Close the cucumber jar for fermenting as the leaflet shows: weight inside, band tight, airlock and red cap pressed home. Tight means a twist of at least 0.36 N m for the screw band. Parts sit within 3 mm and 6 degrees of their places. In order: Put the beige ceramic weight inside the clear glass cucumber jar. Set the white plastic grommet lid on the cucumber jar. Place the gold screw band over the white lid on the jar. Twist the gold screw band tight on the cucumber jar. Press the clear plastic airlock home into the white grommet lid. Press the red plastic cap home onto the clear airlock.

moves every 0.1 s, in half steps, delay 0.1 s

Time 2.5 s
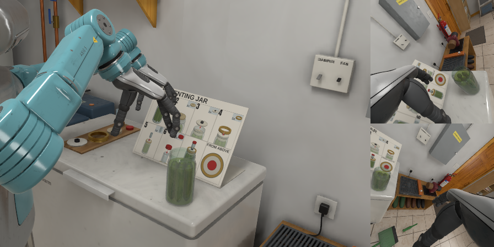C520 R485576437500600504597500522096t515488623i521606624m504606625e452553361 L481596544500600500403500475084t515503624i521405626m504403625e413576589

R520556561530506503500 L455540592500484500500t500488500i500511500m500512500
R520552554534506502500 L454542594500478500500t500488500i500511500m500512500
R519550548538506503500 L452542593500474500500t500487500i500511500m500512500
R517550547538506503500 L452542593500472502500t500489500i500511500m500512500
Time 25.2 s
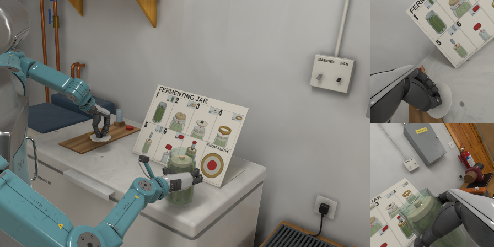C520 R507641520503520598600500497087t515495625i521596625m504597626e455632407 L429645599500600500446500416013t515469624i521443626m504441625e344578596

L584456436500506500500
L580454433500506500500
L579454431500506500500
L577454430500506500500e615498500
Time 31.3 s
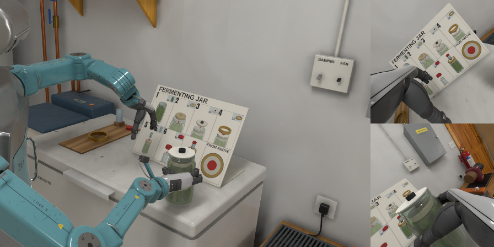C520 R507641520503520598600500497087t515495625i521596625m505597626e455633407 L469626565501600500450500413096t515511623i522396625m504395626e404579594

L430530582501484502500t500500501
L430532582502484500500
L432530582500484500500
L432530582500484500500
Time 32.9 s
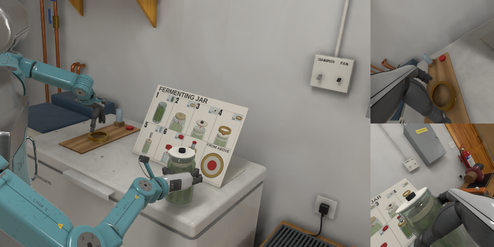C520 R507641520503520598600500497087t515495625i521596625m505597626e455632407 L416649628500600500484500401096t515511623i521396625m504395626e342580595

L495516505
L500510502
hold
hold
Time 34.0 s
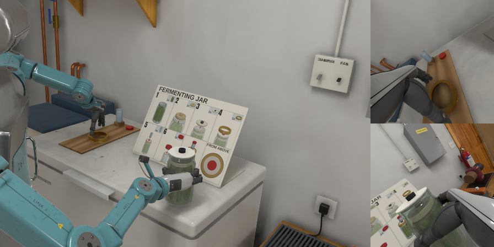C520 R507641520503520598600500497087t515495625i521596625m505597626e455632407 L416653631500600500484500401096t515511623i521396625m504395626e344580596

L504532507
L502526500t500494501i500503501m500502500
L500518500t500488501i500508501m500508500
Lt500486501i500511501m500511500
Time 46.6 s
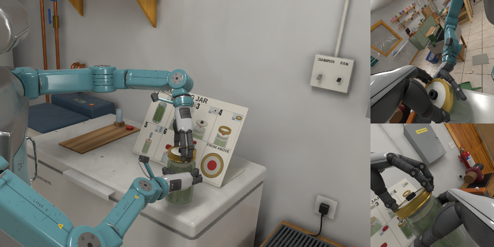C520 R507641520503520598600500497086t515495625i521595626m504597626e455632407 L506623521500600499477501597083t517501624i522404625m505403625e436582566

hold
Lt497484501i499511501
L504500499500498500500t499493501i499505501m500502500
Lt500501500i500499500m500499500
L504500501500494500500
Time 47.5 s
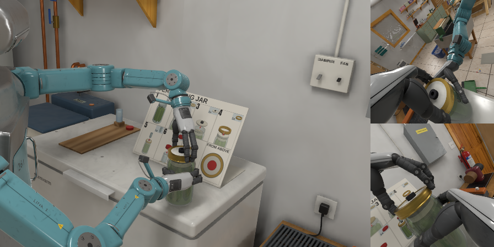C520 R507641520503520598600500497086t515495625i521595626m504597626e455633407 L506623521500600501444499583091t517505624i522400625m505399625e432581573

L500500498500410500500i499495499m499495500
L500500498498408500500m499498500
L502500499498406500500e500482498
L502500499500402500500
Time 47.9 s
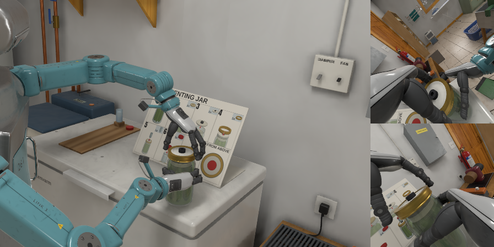C520 R507641520503520598600500497086t515495625i521595626m504597626e455633407 L506623521500600500408500539096t516511623i521395624m504395625e428576576

L504498499500398500500
L504498501500394498500
L504500501500390500500
L504500501502390500500e547486417
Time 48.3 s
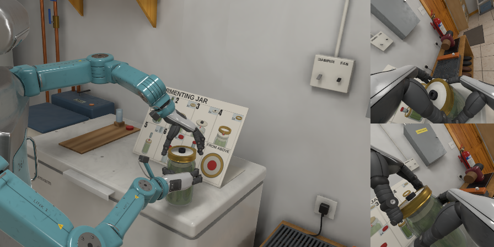C520 R507641520503520598600500497086t515495625i521595626m504597626e455633407 L507623521500600499409500458096t516512623i521395624m504395625e436573566

L502500500502390500500
L500498502502390500500e540496403
L500502502501392502500
L500502502501404502500e527492399
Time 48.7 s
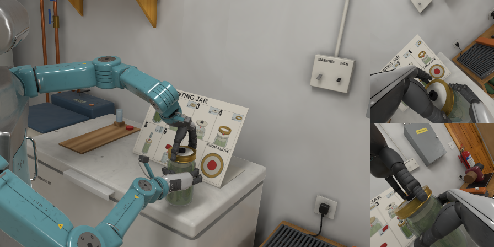C520 R507641520503520598600500497086t515495625i521595626m504597626e455632407 L508623521501600500465500406096t516512623i521395624m504395625e445572547

L496502499500424502500t499492501i500507501m500503500
L498496500500456500500t499486501i500512501m500509500
Lt500486501i500513501m500512500
L500502502502500500500t500499500i500502500m500512500
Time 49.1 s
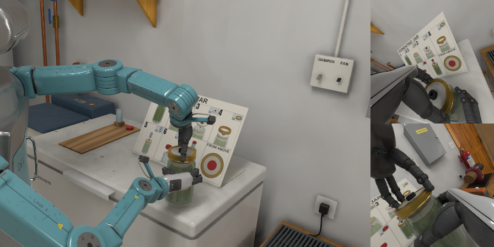C520 R507641520503520598600500497086t515495625i521595626m504597626e455632407 L507623521500600500500500400086t515503624i521404625m504401625e447572536

L500500502502508500500t501494501i500503501m500498500
L500500500500532500500t500486501i500507501m500499500e492482533
L500502498500558500500t500478501i500511501m500501500
L500502500500580500500i500512501m501504500
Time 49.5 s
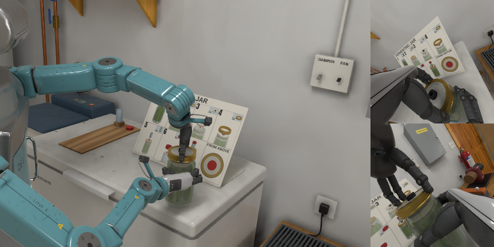C520 R507641520503520598600500497086t515495625i521595626m504597626e455632407 L507623521500600500485500401084t515502624i521404625m504402625e446571538

L500500502500594500500
L500500502498600500500e465488592
Rm501488500 L500502502498602500500
L500502502500602500500m500503500
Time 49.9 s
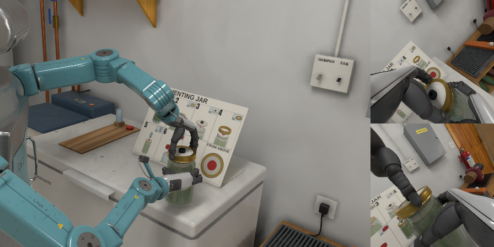C520 R507641520503520598600500497086t515495625i521595626m504597626e455632407 L507623520500600500427500431083t515502624i521405625m504403625e441567555

L500502502500602500500e457506574
L500502502500600502500
L500502502498600501500
L500502502498598500500
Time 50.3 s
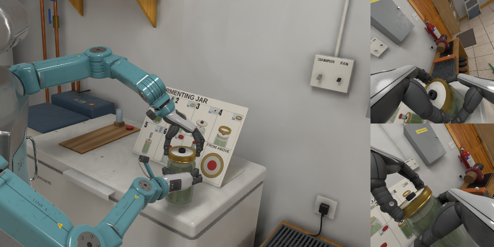C520 R507641520503520598600500497086t515495625i521595626m505596626e455632407 L506624520499600500400499506083t515502624i521404625m504403625e430570573

L500500502498594500500
L501500502498584500500
L501500502498574500500
L502500500498548500500t497481501
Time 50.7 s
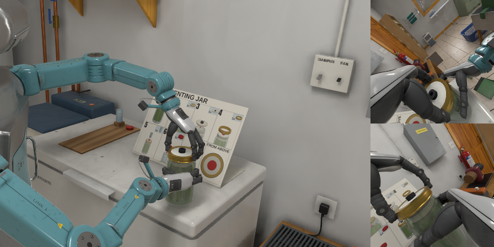C520 R507641520503520598600500497086t515495625i521595626m505596626e455632407 L506624521500600500417500556083t519501624i521404625m504403625e428574576

Lt493482501
L502500500500506498500
Lt489482500
hold
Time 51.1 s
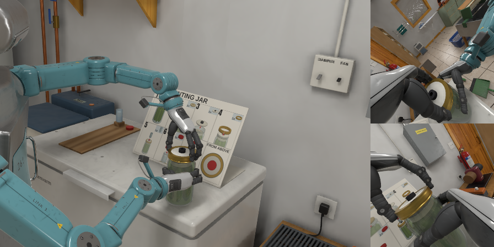C520 R507641520504520598600500496086t515495625i521595626m505597626e454633408 L506624521500600500426500567082t521501625i521404625m504403625e429577576

Lt488483500m501504500
L504500501
Le502496499
hold
Lt488482500i501512502
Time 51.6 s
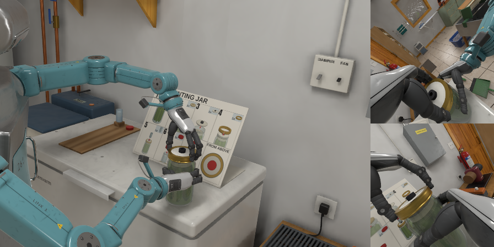C520 R507641521504520598600500496086t515495625i521596626m505597626e454633408 L506624520500600500426500567082t519501625i521404625m504403625e429576576

hold
L504500501500512500500t488475499i501517501m502506500
L504500501500528500500t489472499i501518501
L502500500500534500500m501507501
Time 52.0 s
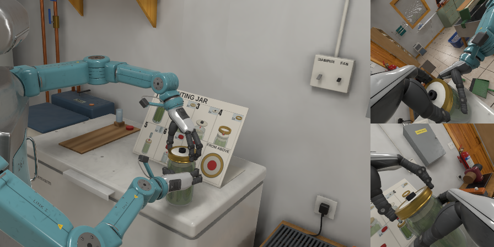C520 R507641521504520598600500496086t515495625i521596626m505597626e455633408 L506624520500600500429500570082t518501625i521405626m505403625e429576576

L501500502500524500500
hold
L504500501
hold
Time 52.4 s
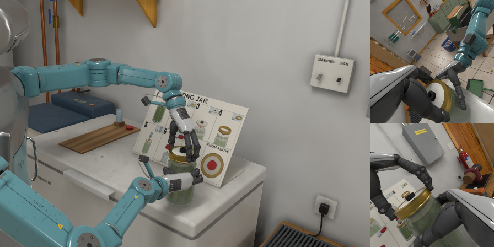C520 R507641520505520598600500495086t516495625i521596626m504597626e454633408 L506624521500600500437500578081t516501625i522406626m505403626e430578575

hold
L504500501500512498500
L504500501500518498500
L504500501500516498500
hold
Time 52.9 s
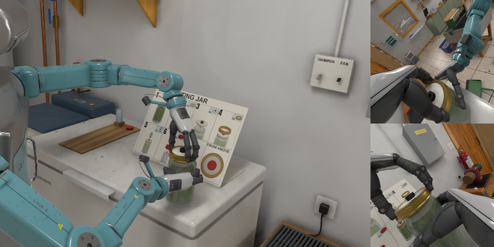C520 R507641520505520598600500495086t516495625i521596626m504597626e455633408 L506624520500600500443500582080t517500625i522407626m504403626e431579574

hold
Lt488472498
hold
Rt498531502
hold
Lt488473498m502508500
hold
L505502503500502500500t493486500i500508501m501504500
L505502503500500500500t500500501i499500500m499500500
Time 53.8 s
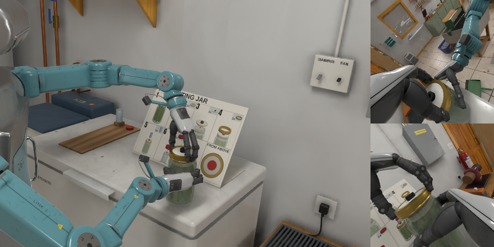C520 R508641520505520598600500495086t516495625i521596625m504597626e455633408 L506624520500600500443500582080t517500625i522407626m505403626e431579574

Lt500501500i500499500m499499500
Lt499501500i500498500m499498500
L503490503t498500500i500498500m500497500
L502470500t498501500i500498500m500497500
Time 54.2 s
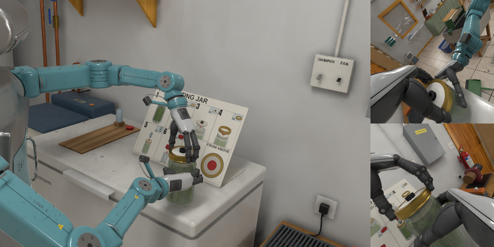C520 R507641520504520598600500496086t515495625i521596626m505597626e455633407 L506624521500600500442500582085t519504625i523404626m504402626e431579574

L497458505t497500500i498498499m500505499
L487460519500498500500t498500500m500510499e486476515
L473466543500496500500m500511500e469480534
L457472568500492500500i500499500m500512500e450486552
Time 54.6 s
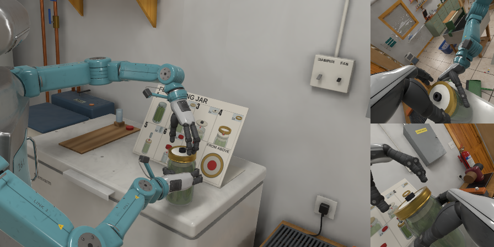C520 R507641520503520598600500497086t515495625i521595626m505597627e455633407 L505617522500600500442500582085t516504625i521402625m505406625e430576575

L446480588500484500500m500512500e426492566
L439490596500476500500m500512500e413496569
L437498596500470502500t500490501i500508501m499500500e410500562
L440502594500464502500t500498500i500503500m500501500e406502555
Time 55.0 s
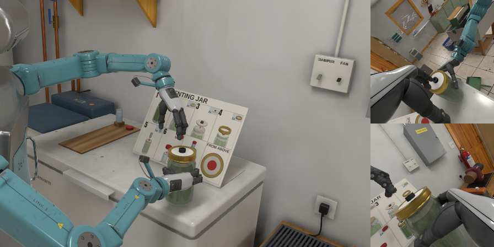C520 R507641520503520598600500497086t515495625i521595626m505597627e455632407 L493613541501600500432501573078t515504625i521401625m505422625e411574591

L445504591500460502500t500495500i500506500m500503500
L446508588500460500500t500492499i500509500
L448510586500460500500t500491500i500511500
L447512588500462502500t500490500i500511500
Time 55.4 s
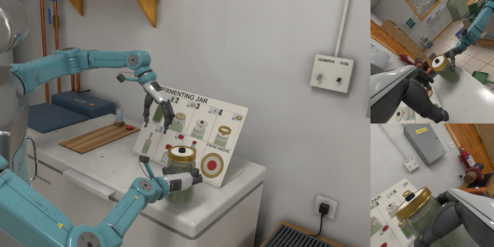C520 R507641520503520598600500497086t515494625i521595626m505596627e455632407 L483614558501600500416501554065t515497625i521410626m504424625e397575597

L447512588501462502500t500489500i500511500
L449514588501460502500i500505500
L449514588500460500500t500497500i500504500
L451514589500460500500t500499500i500503500m500501500
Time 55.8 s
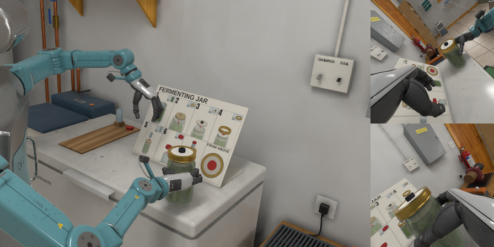C520 R507641520503520598600500497086t515494625i521595626m505596627e455632407 L471616576500600500404500528045t515484625i521423626m504424625e380577601

L451514589500460500500t500489498i500510498m500504499
L453516589500460500500t500498500i500500499m499500500
L453516591502460500500i500497500m500499500
L455516592502460500500
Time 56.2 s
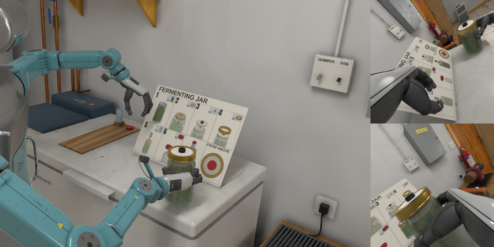C520 R507641520503520598600500497086t515494625i521595626m505596627e455632407 L461619595501600499400500499035t515478624i521429624m504427625e365579601

L457516592500460500500t500502500
L457516592500460500500
L457516592501462502500e474506496
L459518593501462502500e480508497
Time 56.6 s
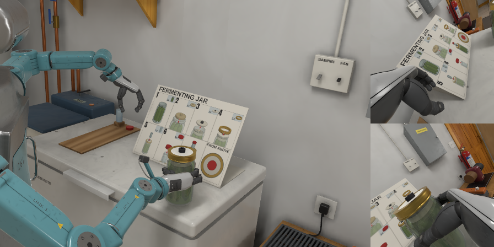C520 R507641520503520598600500497086t515494625i521595626m505596627e455632407 L452623615501600500405501470042t515481625i521425625m504425625e356580600

L461518593500460500500e486506499
L463516594500460498500e492502500
L460516597502460500500e498500501
L461518600502460500500e508500502
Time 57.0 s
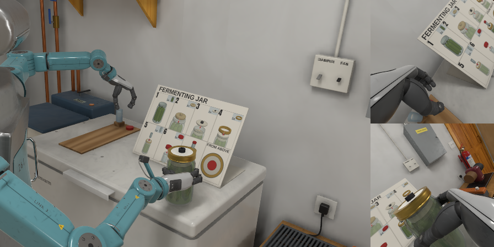C520 R507641520503520598600500497086t515494625i521595626m505596627e455633407 L443626634500600499417500444042t515482625i521425625m504425625e353581599

L463520602500464500500
L464522606502470500500
L466522605502476500500
L470524598502484500500
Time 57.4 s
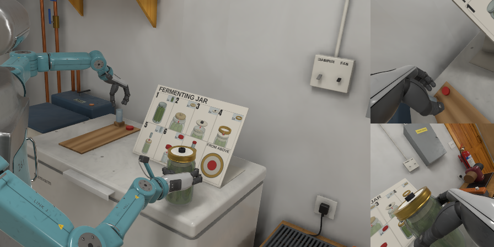C520 R507641520503520598600500497086t515494625i521595626m505596627e455633407 L435630656500600499434500425042t515482625i521425625m504425625e357581600

L477524577502492500500
L486526550
L496522526
L500518510
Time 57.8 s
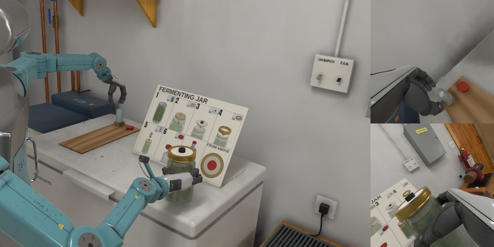C520 R507641520503520598600500497086t515494625i521595626m505596627e455633407 L429636672500600500440500420042t515482625i521425625m504425625e365582601

L500512502
hold
L500502500
hold
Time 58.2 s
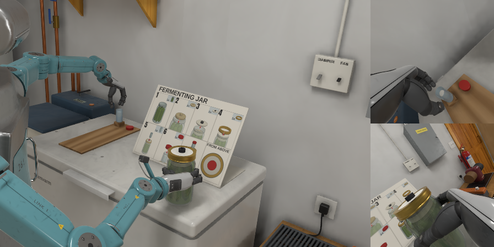C520 R507641520503520598600500497086t515494625i521595626m505596627e455633407 L429638673500600500440500420042t515482625i521425625m504425625e366582601

hold
hold
L511510507
L522522512
L520534509
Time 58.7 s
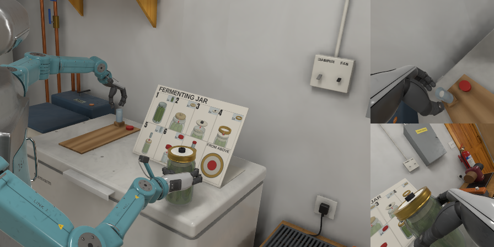C520 R507641520503520598600500497086t515494625i521595626m505596627e455633407 L430639674500600500440500420042t515482625i521425625m504425625e367582601

Rt501531502m499489500 L509538506500498500500
L501538502
L502536500t500497500i500502500m500503500
L500522500t500494500i500505500m500505500
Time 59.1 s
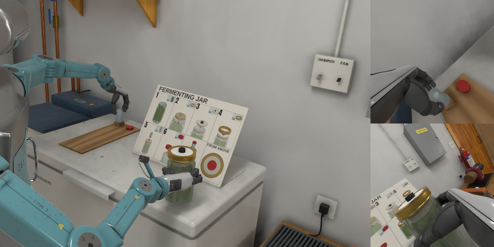C520 R507641520503520598600500497086t515494625i521595626m504596627e455633407 L432647675500600500441500420042t515482625i521425625m504425625e373585601

L500510500
Lt500495500i500505500m500505500
Lt500496500i500504500m500505500
Lt500496500i500505500m500505500
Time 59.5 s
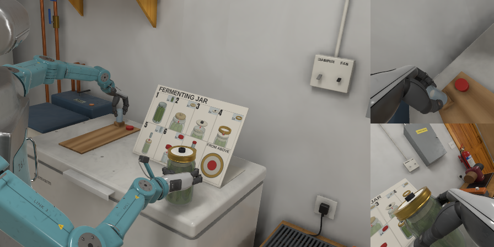C520 R507641520503520598600500497086t515494625i521595626m504596627e455633407 L432649675500600500441500420029t515475625i521431625m504432625e373585601

Lt500501500i500505500m499500500
Lt500493498i500503499m500502499
Lt502478494i499511497m500506498
Lt503472491i499514495m500508497
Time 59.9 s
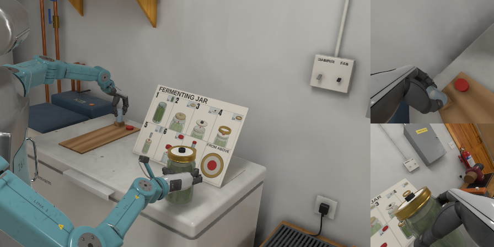C520 R507641520503520598600500497086t515494625i521595626m504596627e455633407 L433649675500600500441500420025t515474624i521433625m504433625e373585601

Lt502475492i499515495m500509497
Lt502475492i499516495m501510497
hold
hold
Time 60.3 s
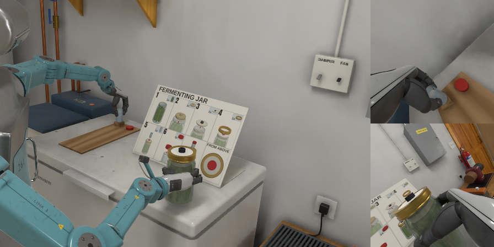C520 R507641520503520598600500497086t515494625i521595626m504596627e455633407 L433649675500600500441500420024t515472624i521433625m504434625e373585601

L500480500
L500460500
L499456494
L502464484
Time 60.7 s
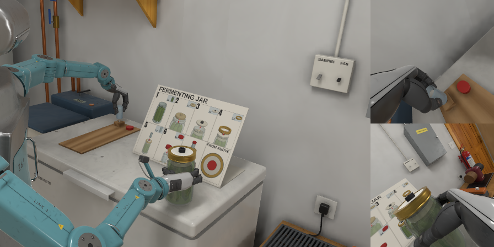C520 R507641520503520598600500497086t515494625i521595626m504596627e455633407 L433644675500600500441500420024t515472624i521433625m504433625e372584601

L506472460500502500500
L511474437500506500500
L517474414500510500500t502474491i500517495m501510496
L522472400498514500500t503470488i500519493m501512495
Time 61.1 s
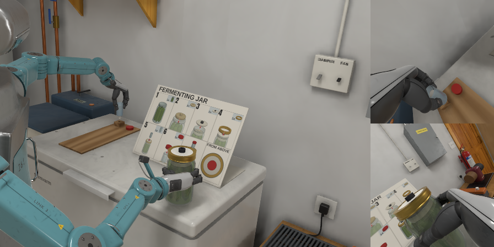C520 R507641520503520598600500497086t515494625i521595626m504596627e455633407 L434638665500600501438501421024t515472624i521433625m504433625e364582601

L526470395498518500500t503467487i499521493m500513495
L530468396498522500500t503466486i498522492
L532470397498528500500
L534470397498530501500
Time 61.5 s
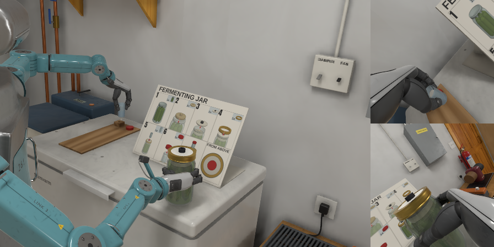C520 R507641520503520598600500497086t515494625i521595626m504596627e455633407 L440632644500600501428501430023t515472624i521434625m503434625e355580600

L536470398500532502500
L539470398498532500500
L539470398498532500500
L541470399498532501500
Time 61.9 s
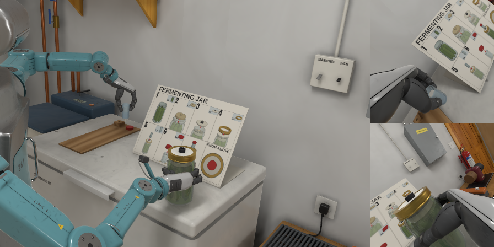C520 R507641520503520598600500497086t515494625i521595626m504596627e455633407 L449624620500600501413501451023t515472624i521434625m503434625e355580599

L543470399498532501500t503472490i499518494m502511496
Rt500532502m500489500 L545470402498532500500t502476492i499515495m502510496
L545470402500532500500
L547472402500532500500
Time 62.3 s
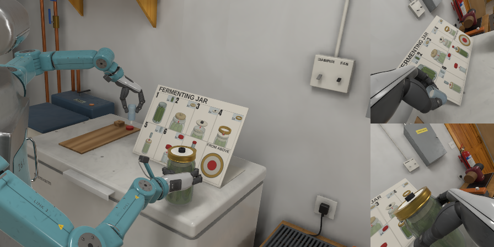C520 R507641520503520598600500497086t515494625i521595626m504596627e455633407 L458618599500600501404500472024t515473624i521434625m504434625e363580601

Re500500500 L549474403498532500500e561492505
L549474403498532500500
L551472403500532500500
L551476403500532500500
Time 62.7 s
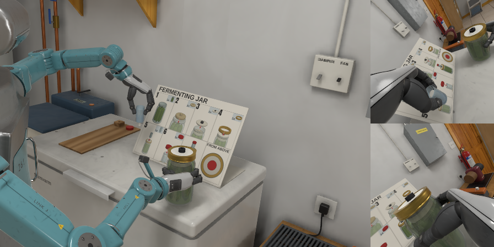C520 R507641520503520598600500497086t515494625i521595626m504596627e455633407 L469613578500600500400500495024t515473624i521434625m504434625e377578601

L554474406498532500500
L554474406498532500500
L556476407500532500500
L556478407500532500500e586480470
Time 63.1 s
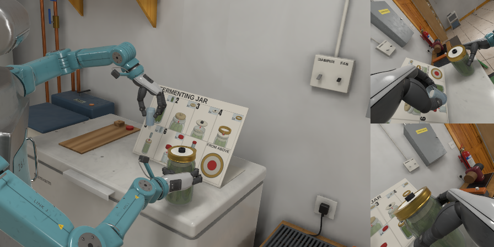C520 R507641520503520598600500497086t515494625i521595626m504596627e455633407 L480607559500600500402500518024t515473624i521434625m504434625e395576598

L558478405500532500500
L558480407500530498500
L560484408499524498500
L561486410498520500500
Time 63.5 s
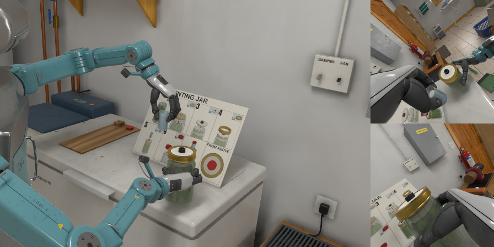C520 R507641520503520598600500497086t515494625i521595626m504596627e455632407 L491604541500600501407500537024t515473624i521434625m504434625e409573592

L560488416500514500500t503473491i500516495m500510496
L556492423500508498500t503470488i499519493m500511495e564486442
L542500445t504467486i499521492m500513495
L527508465t504466486i499522492m501513495
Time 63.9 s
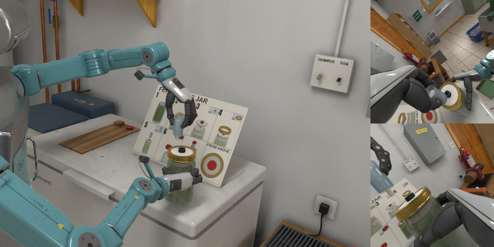C520 R507641520503520598600500497086t515494625i521595626m504596627e455633407 L504602523500600500411499545023t515472624i521434625m503434625e427571577

L512512484t504469488i499520493m501512496
L503512495t502476492i499515495m501509497
L500508500
hold
